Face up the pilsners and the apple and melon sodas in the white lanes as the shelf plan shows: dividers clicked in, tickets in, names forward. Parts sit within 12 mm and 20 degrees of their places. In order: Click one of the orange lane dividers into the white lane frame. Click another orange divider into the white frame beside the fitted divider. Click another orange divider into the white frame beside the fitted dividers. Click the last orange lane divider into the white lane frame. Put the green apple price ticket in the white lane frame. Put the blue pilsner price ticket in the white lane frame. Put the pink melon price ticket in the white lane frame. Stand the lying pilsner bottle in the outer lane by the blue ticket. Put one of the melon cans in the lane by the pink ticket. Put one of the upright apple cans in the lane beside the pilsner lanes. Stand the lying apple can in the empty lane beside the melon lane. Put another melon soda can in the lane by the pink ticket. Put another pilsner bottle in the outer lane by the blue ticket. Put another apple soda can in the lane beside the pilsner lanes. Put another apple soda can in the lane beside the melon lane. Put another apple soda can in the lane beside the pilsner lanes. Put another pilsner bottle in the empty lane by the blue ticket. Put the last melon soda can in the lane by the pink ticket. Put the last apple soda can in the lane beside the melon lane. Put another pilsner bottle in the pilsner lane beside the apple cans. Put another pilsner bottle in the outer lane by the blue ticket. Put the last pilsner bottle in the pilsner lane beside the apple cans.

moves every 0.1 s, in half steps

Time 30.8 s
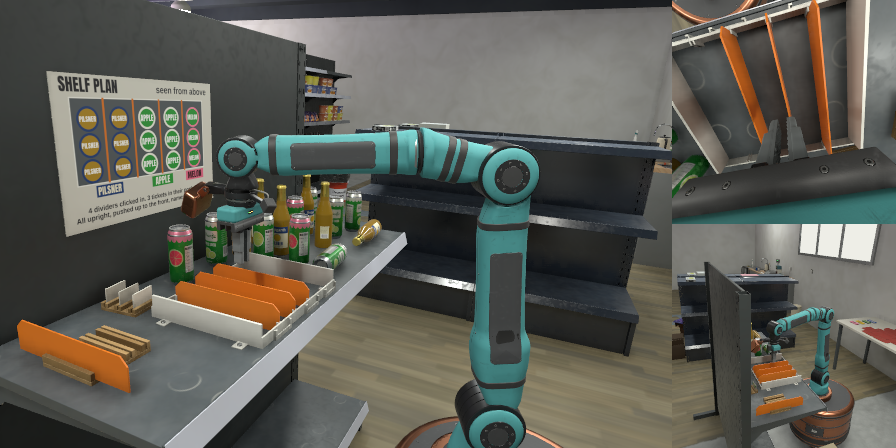C515 R447588485500600500460500408010

R423492366500500500503
R421498366
R421502366
R421504366498502502500
R423502366
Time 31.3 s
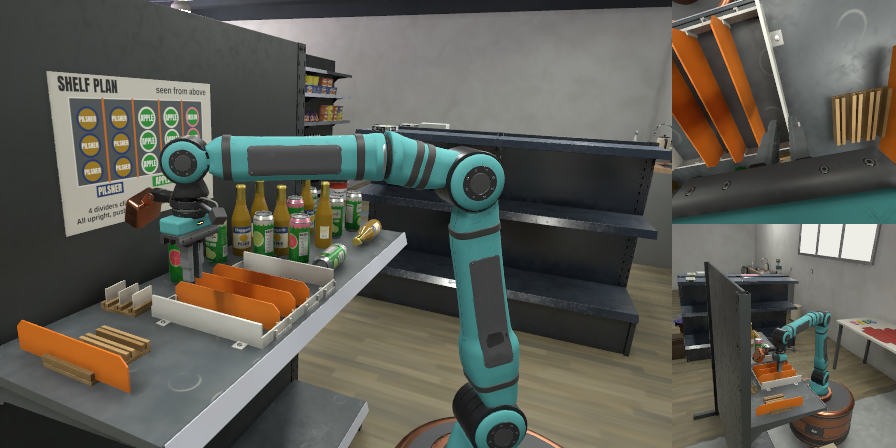C515 R429587455500600501459501409013

R421500366
R421500368
R421500368498500500503
R424498370
R432494382
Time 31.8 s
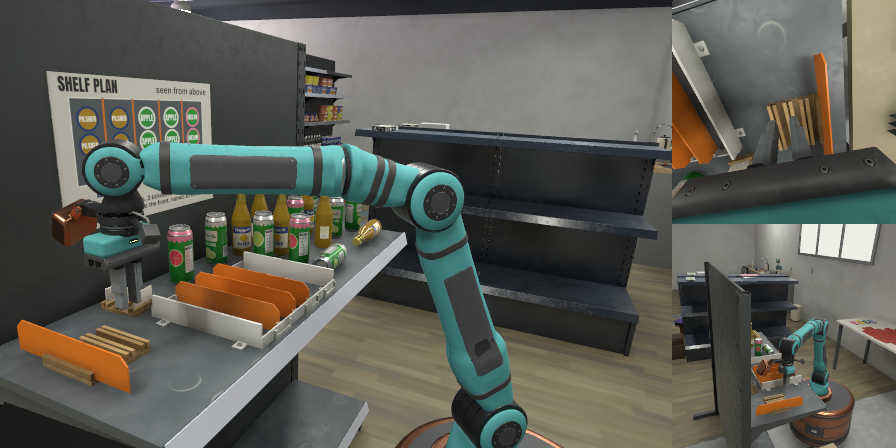C515 R411587424500600500459500409016

R444494403
R465494440
hold
hold
hold
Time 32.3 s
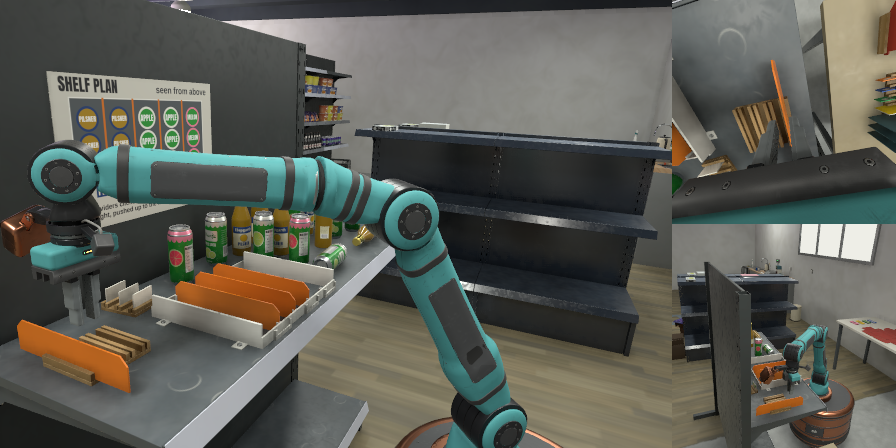C515 R403587411500600500459500409016

R502498500500502500500
hold
hold
R477508514
R452524525
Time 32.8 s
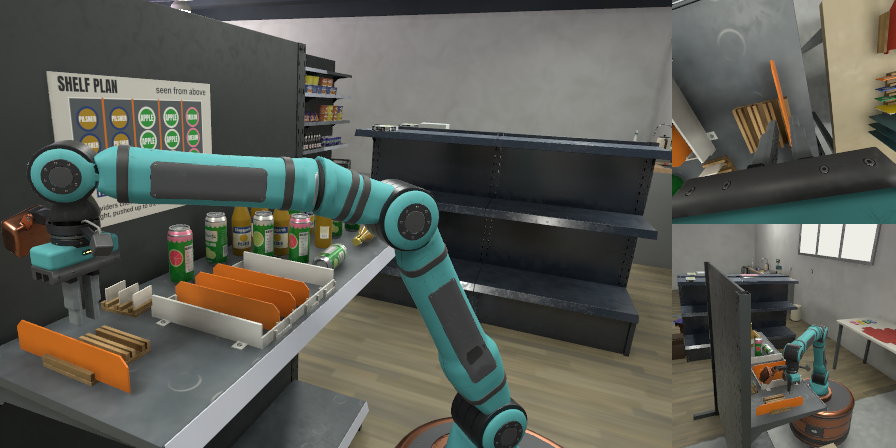C515 R403587411500600500458500409016

R438556532
R448576526
R470580518
R490568508
R502542502
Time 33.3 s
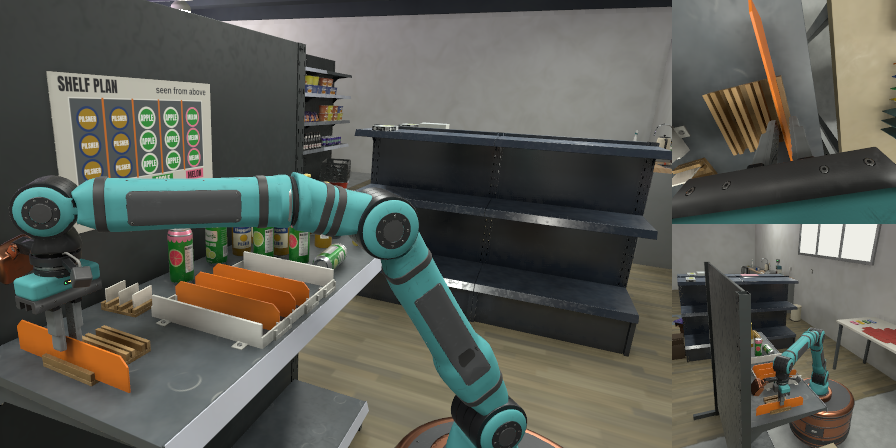C515 R392603416501600500458500409016

R504518501500500502496
hold
R502498500500500502488
R502496500500500500500
hold
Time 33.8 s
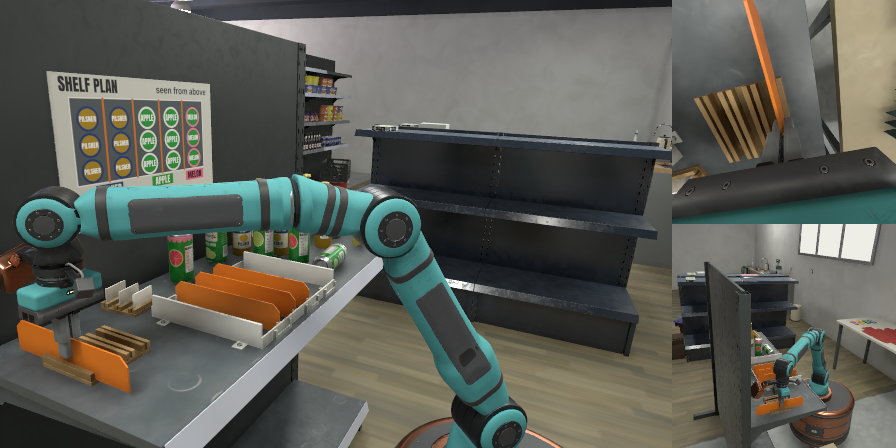C515 R392606416500600500458500409002

hold
R502494500
R502472502
R507448507
R528432534
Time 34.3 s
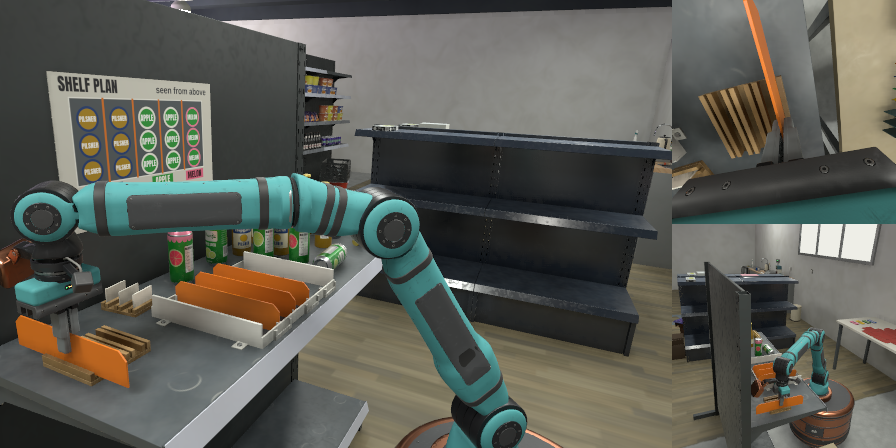C515 R392602417500600500458500409002

R552432568
R574444599
R583458613
R587474616
R588482618
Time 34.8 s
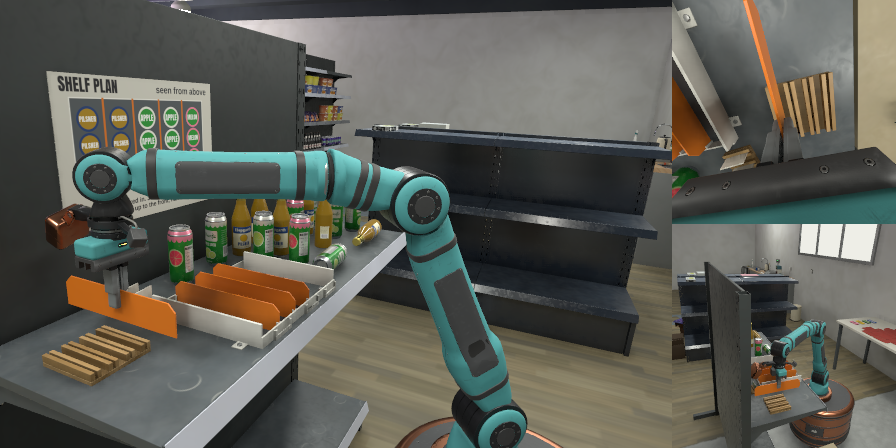C515 R407591437500600499458499409002

R590484620
R590484620
R590486620502498500500
R588488620
R590490620
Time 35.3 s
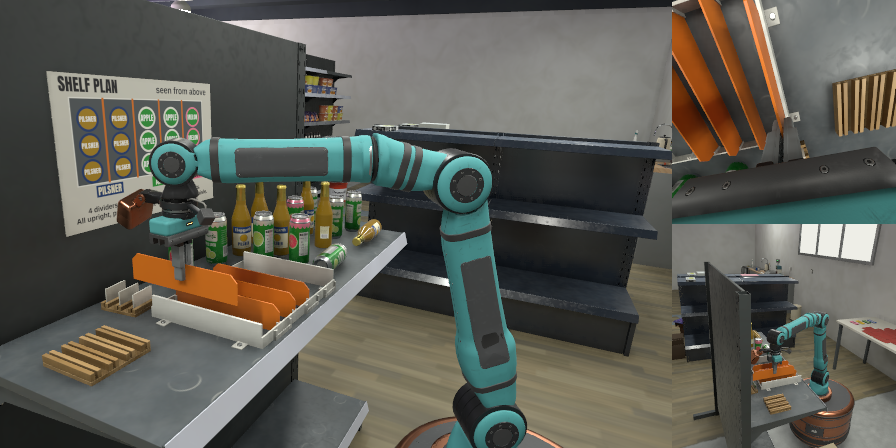C515 R427589464500600500459500409002

R590494620
R590496620
R588498620
R588502620
R588510618
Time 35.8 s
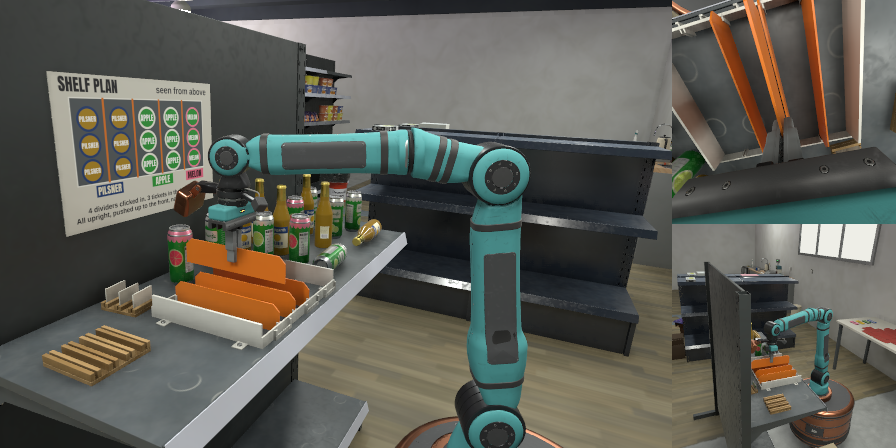C515 R446589492500600500459500409002

R583528613500498500500
R575544603
R560550584
R546542563
R528526534
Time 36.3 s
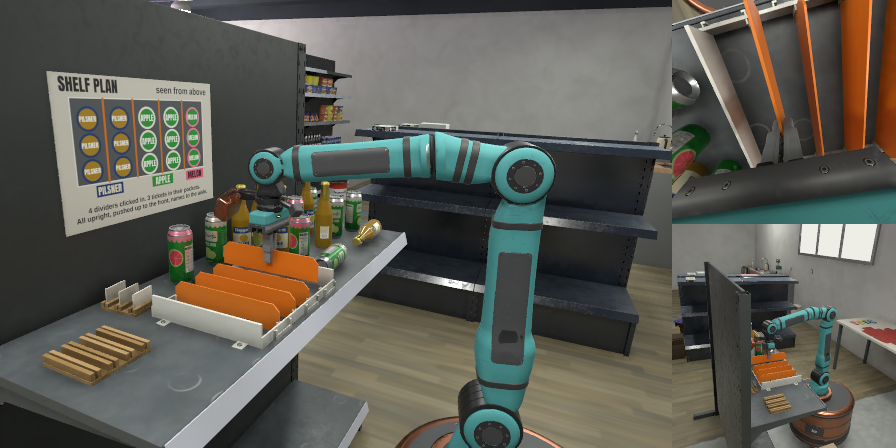C515 R462598514500600499460499408002

hold
hold
hold
hold
R502502500
R502506500
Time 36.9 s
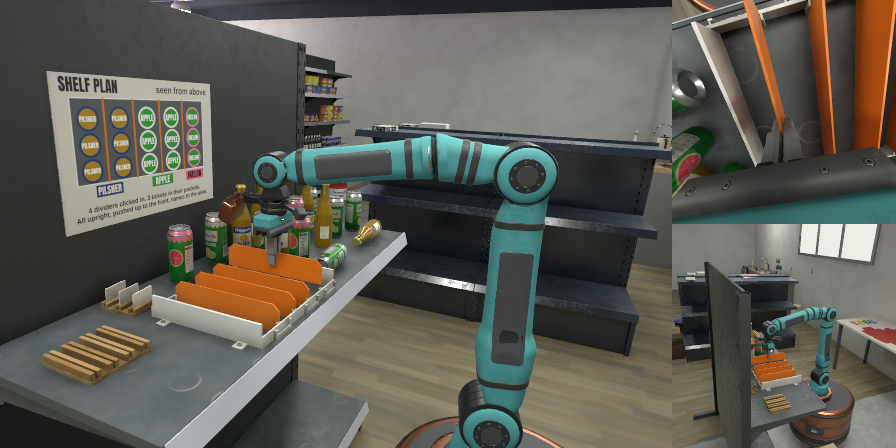C515 R463599515500600500460500408002

R502510500
R500512500
R502512500
R502512500
R502510500502500500500
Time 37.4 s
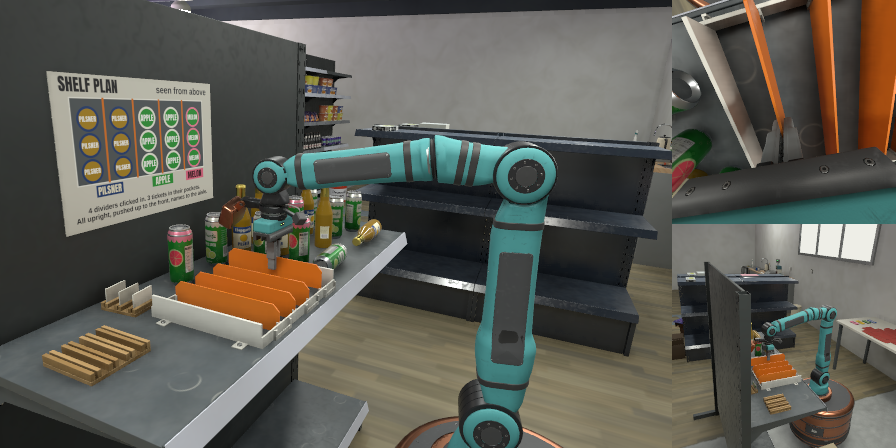C515 R463603515500600500460500408002

R500510500
R500510500
R500512500
R502512500
R502512500
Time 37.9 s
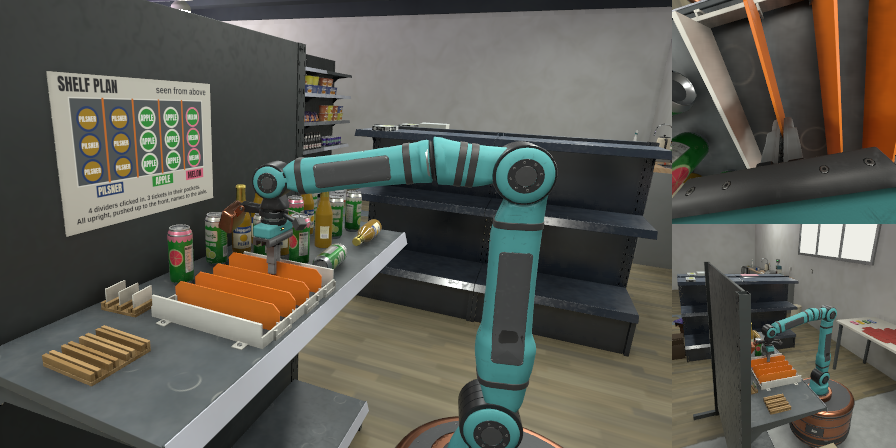C515 R463606515500600500460500408002

R502512500
R500512500
R500510500
R500512500
R500514500
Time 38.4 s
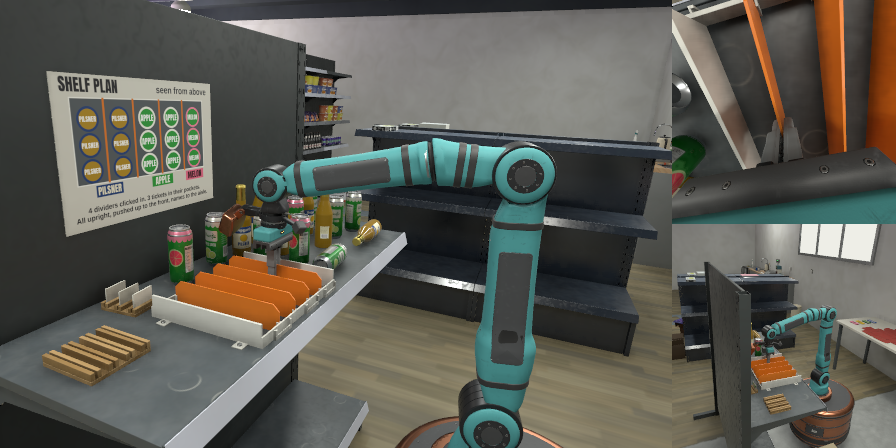C515 R463607515500600500460500408002

hold
R500510500
R500506500
R500500500
R500496500
R500490500
R500488500
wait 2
R500490500500500500510
R500492500500500500508
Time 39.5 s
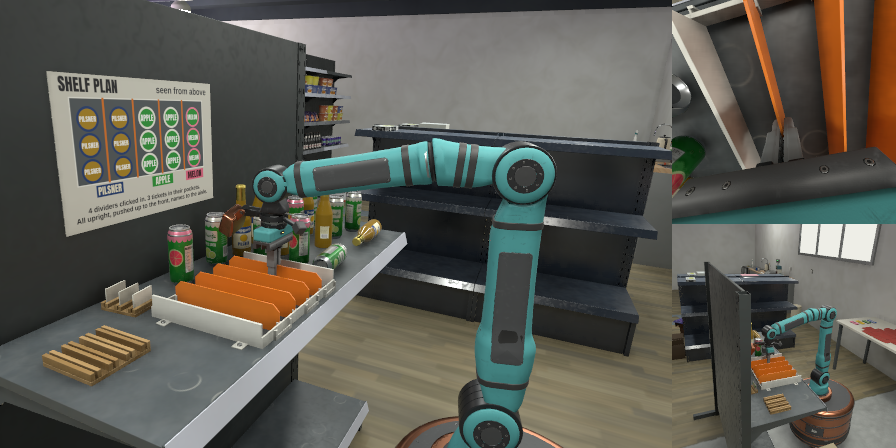C515 R463607515500600500460500408011

R502494500
R502490500
R502462500
R496432497500504500500
R475416485502522502500
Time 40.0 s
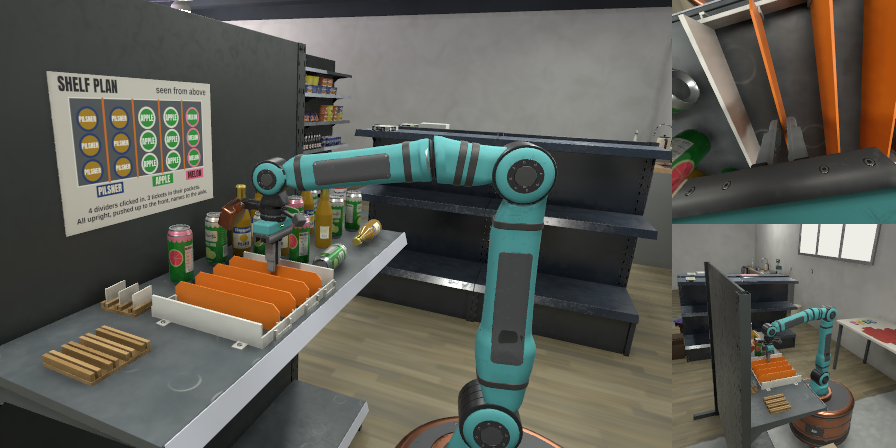C515 R463601515500600500459500409010

R445420470503544505500
R417446457505564507500
R402472449505574507500
R397492446507580506500
R395502446507582506500
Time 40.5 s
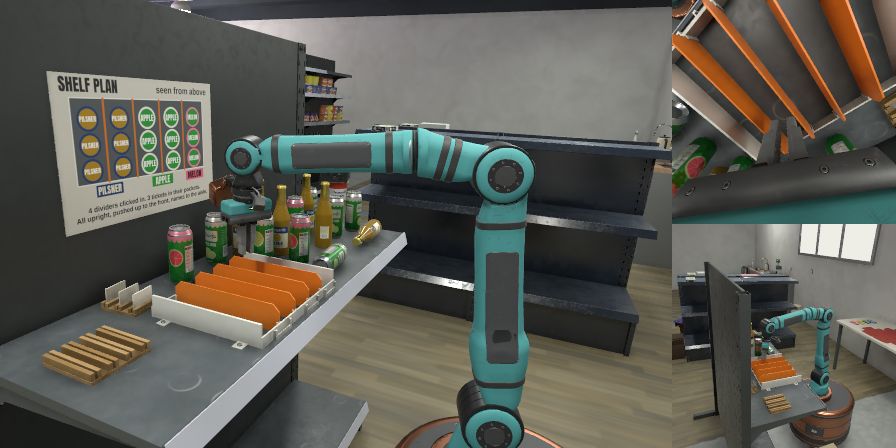C515 R445590506497600505422500438010

R397506446509582504500
R399508447509580504503
R401508447510580502500
R401508447510580502500
R401508447510580500500
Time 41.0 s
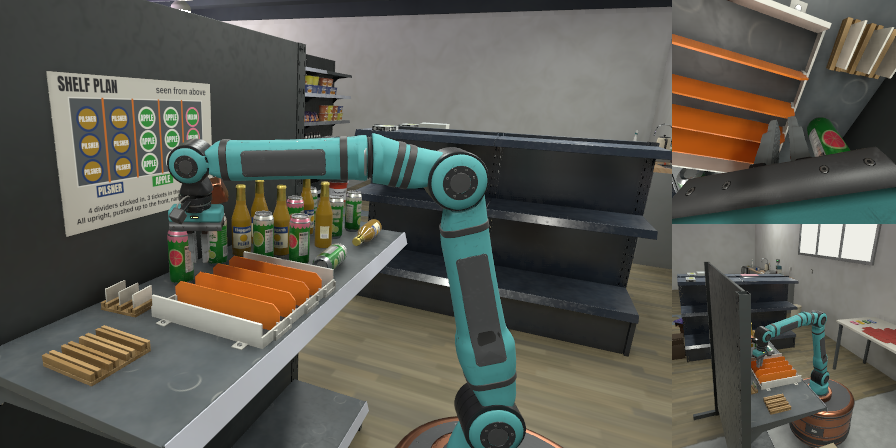C515 R421592494500599514400500498013

R401506447508580500500
R403504446509580498500
R404502448507580497500
R414502452507572495500
R430500461505560495500
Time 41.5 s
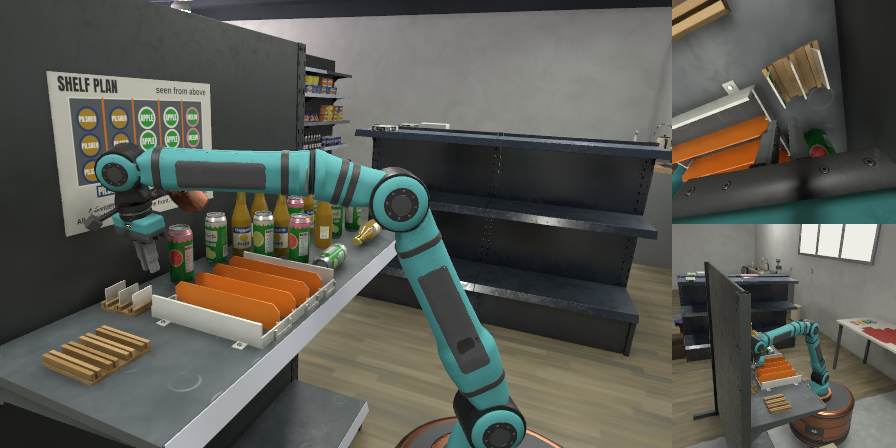C515 R399593481512598517418500557013

R458498477503536496500
hold
R500494500498504500500
hold
hold
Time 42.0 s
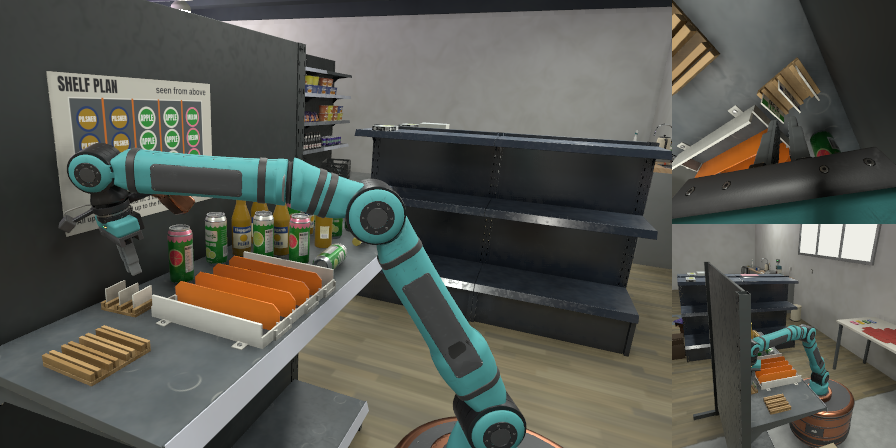C515 R393593478516597516429500570013

R506506493500480500500
R511512484500462502500
R518522473500440502500
R518528471500434502500
R513542476500448500500
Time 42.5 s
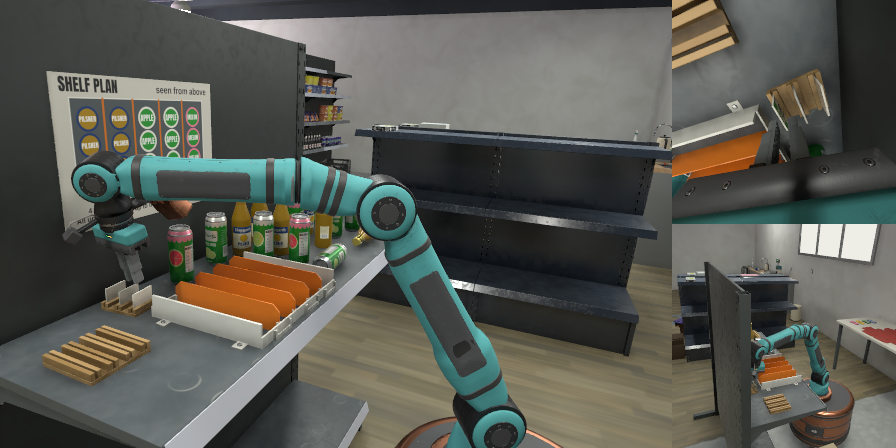C515 R395597474510597520410500544013

R509550486500470500500
R505542497
R504522501
hold
R502496500500500502487
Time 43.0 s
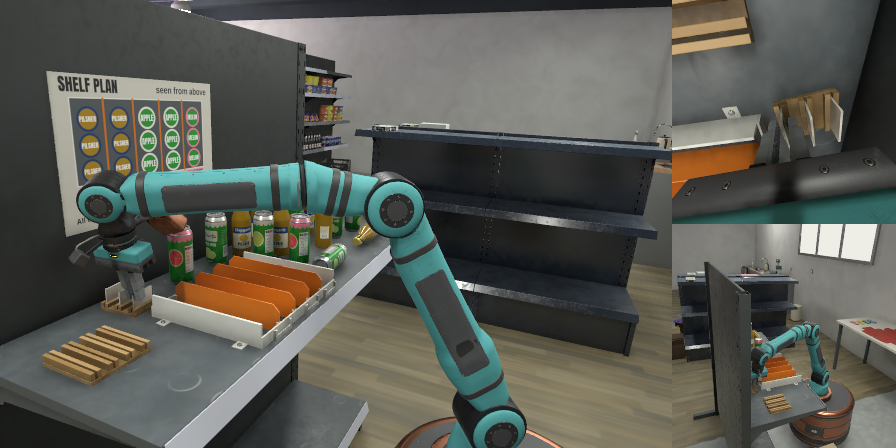C515 R396605472508597521405500532013

R502496500
hold
hold
hold
hold
R504492503
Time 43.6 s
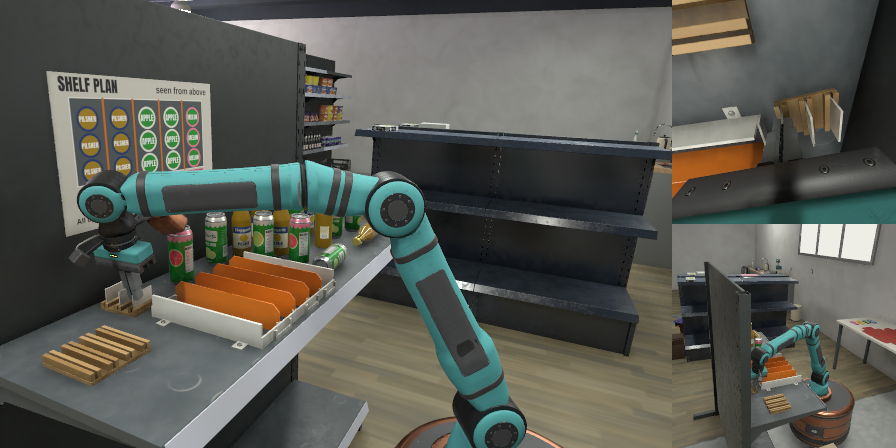C515 R396605472507597521405500532002

R505472503500498500500
R511444504500490500500
R535418509502468500500
R558404514504446501500
R580412518504430501500
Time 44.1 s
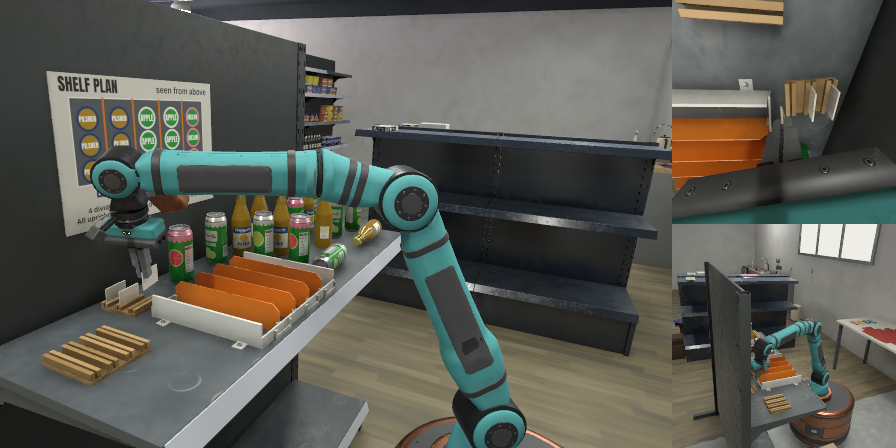C515 R403591474502597523400500509002

R586430520504424501500
R585458521504420501500
R586476520504420501500
R586488520504420503500
R586494518504420503500
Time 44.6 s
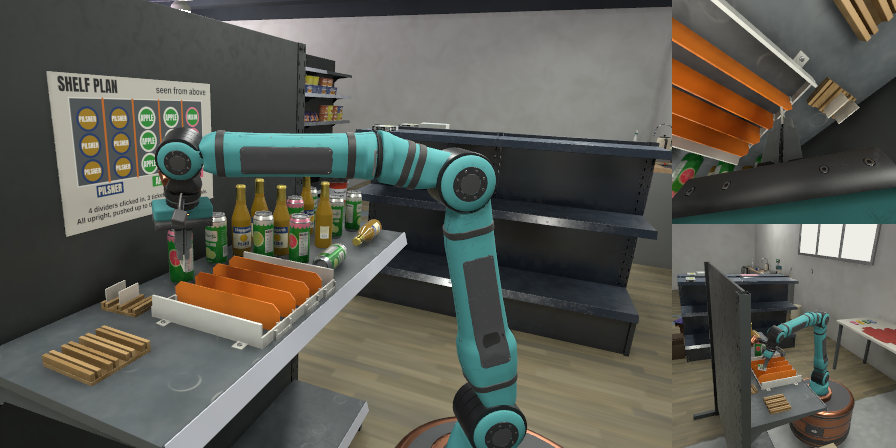C515 R422584478487596523414500448002

R588498518503418505500
R586500518503418505500
R589498516501420504500
R587498516501420504500
R589496514501420504500
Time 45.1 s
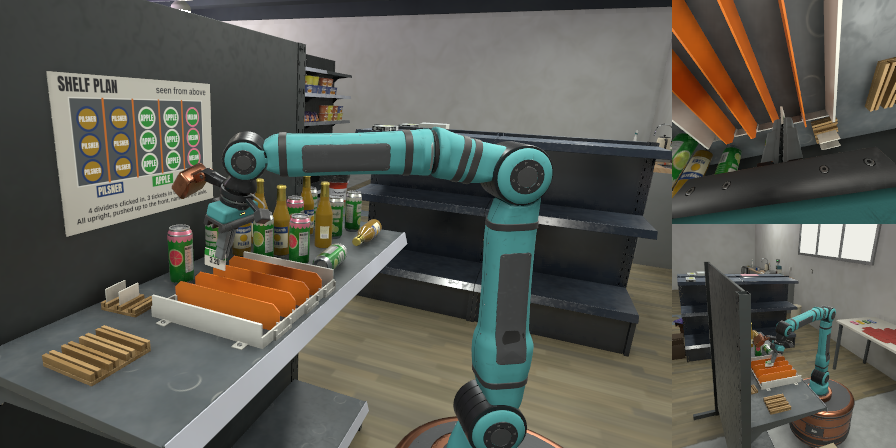C515 R441584482472595511463500407002

R589496514501418504500
R591496514499418504500
R591498514499420504500
R591496512497420504500
R593496513497420504500
